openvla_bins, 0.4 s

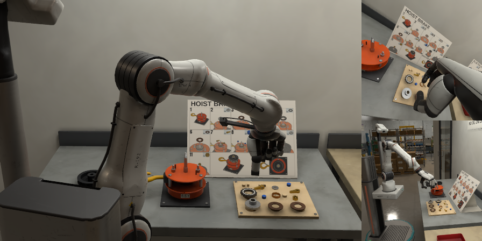R 241 158 1442, 0 93 36, 26 -35 90, 16, tips 24 40 155, 24 93 157, 9 62 105, -14 57 94, -30 56 85. Base. Camera 1648, 0 -93 -36

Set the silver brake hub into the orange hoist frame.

128 156 139 128 128 128 30 128 128 128 128 128 128 128 128 128 128 128 128 128 128 128 128 128 128
